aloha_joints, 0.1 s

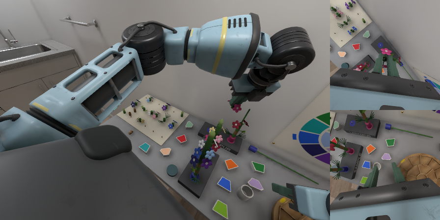R joints 128 42 -104 128 -114 62 58, 474 -99 148, 41 28 -87, 56 -83 0, 38. L joints 132 18 -96 80 -96 97 105, 607 123 243, 25 26 -93, 71 -71 -1, 13. Torso joints 399. Base. Head 44 42. Camera 177 59 523, 53 52 -67, 70 -71 0
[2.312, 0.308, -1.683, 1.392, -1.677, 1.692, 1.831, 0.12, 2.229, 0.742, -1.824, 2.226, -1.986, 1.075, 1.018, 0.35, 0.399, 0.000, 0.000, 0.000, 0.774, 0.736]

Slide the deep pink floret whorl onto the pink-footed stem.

[2.329, 0.211, -1.667, 1.290, -1.648, 1.740, 1.884, 0.00, 2.228, 0.740, -1.824, 2.226, -1.988, 1.075, 1.019, 0.35, 0.399, 0.000, 0.000, 0.000, 0.774, 0.736]
